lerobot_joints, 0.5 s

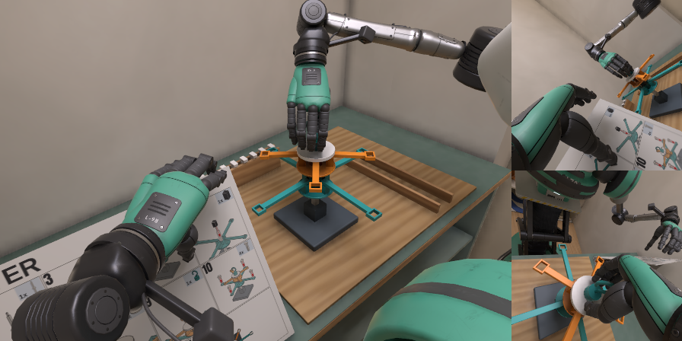R joints 108 24 -81 69 131 -101 -83, 488 -40 233, 1 1 -100, -74 68 0, 37, tips 15 21 124, 21 73 126, 4 73 126, -12 73 122, -28 75 110. L joints 1 45 42 135 105 -68 -38, 406 250 266, 54 -39 -74, -34 70 -62, 96, tips 15 12 123, 21 -106 124, 4 -106 125, -13 -107 122, -28 -104 102. Torso joints 210. Base. Camera 75 360 565, 70 -43 -57, -57 -82 -9
{"right_j1.pos": 107.8, "right_j2.pos": 23.8, "right_j3.pos": -81.4, "right_j4.pos": 69.5, "right_j5.pos": 130.7, "right_j6.pos": -100.9, "right_j7.pos": -82.9, "right_grip.pos": 39, "right_thumb_x.pos": 15.3, "right_thumb_y.pos": 20.9, "right_thumb_z.pos": 124.4, "right_index_x.pos": 21.0, "right_index_y.pos": 73.3, "right_index_z.pos": 125.9, "right_middle_x.pos": 3.6, "right_middle_y.pos": 73.0, "right_middle_z.pos": 125.5, "right_ring_x.pos": -12.3, "right_ring_y.pos": 73.4, "right_ring_z.pos": 121.6, "right_little_x.pos": -27.5, "right_little_y.pos": 75.1, "right_little_z.pos": 109.6, "left_j1.pos": 0.7, "left_j2.pos": 45.4, "left_j3.pos": 41.9, "left_j4.pos": 135.5, "left_j5.pos": 105.2, "left_j6.pos": -67.6, "left_j7.pos": -38.3, "left_grip.pos": 100, "left_thumb_x.pos": 15.1, "left_thumb_y.pos": 12.0, "left_thumb_z.pos": 123.1, "left_index_x.pos": 21.1, "left_index_y.pos": -105.7, "left_index_z.pos": 124.2, "left_middle_x.pos": 4.0, "left_middle_y.pos": -106.2, "left_middle_z.pos": 125.3, "left_ring_x.pos": -12.5, "left_ring_y.pos": -106.9, "left_ring_z.pos": 121.5, "left_little_x.pos": -28.1, "left_little_y.pos": -104.4, "left_little_z.pos": 102.2, "t1.pos": 210.0, "forward.pos": 0.0, "left.pos": 0.0, "turn_left.pos": 0.0}

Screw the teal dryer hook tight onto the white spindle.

{"right_j1.pos": 115.9, "right_j2.pos": 12.2, "right_j3.pos": -97.1, "right_j4.pos": 56.1, "right_j5.pos": 138.9, "right_j6.pos": -114.9, "right_j7.pos": -115.2, "right_grip.pos": 39, "right_thumb_x.pos": 15.4, "right_thumb_y.pos": 20.9, "right_thumb_z.pos": 124.4, "right_index_x.pos": 21.0, "right_index_y.pos": 74.1, "right_index_z.pos": 125.9, "right_middle_x.pos": 3.6, "right_middle_y.pos": 73.0, "right_middle_z.pos": 125.5, "right_ring_x.pos": -12.3, "right_ring_y.pos": 73.4, "right_ring_z.pos": 121.6, "right_little_x.pos": -27.4, "right_little_y.pos": 75.0, "right_little_z.pos": 109.6, "left_j1.pos": 0.6, "left_j2.pos": 45.3, "left_j3.pos": 41.8, "left_j4.pos": 135.5, "left_j5.pos": 105.2, "left_j6.pos": -67.6, "left_j7.pos": -38.3, "left_grip.pos": 100, "left_thumb_x.pos": 15.1, "left_thumb_y.pos": 12.0, "left_thumb_z.pos": 123.1, "left_index_x.pos": 21.1, "left_index_y.pos": -105.7, "left_index_z.pos": 124.2, "left_middle_x.pos": 4.0, "left_middle_y.pos": -106.2, "left_middle_z.pos": 125.3, "left_ring_x.pos": -12.5, "left_ring_y.pos": -106.9, "left_ring_z.pos": 121.5, "left_little_x.pos": -28.1, "left_little_y.pos": -104.4, "left_little_z.pos": 102.2, "t1.pos": 210.8, "forward.pos": 0.0, "left.pos": 0.1, "turn_left.pos": 0.0}
